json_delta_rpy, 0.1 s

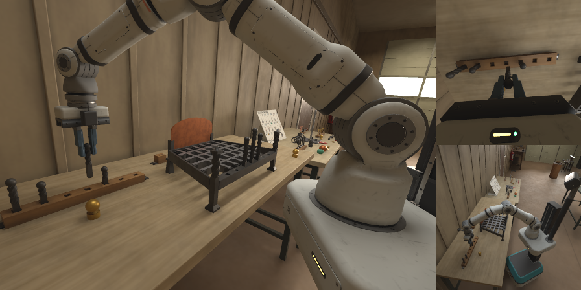R 707 -144 143, -1 0 -100, -57 -82 1, 18. Base. Camera 339 382 329, 2 -97 -26, -100 -4 7

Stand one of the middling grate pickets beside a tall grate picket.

{"arm": {"position": {"x": -17.8, "y": -3.9, "z": 14.1}, "grip": 0.00}}
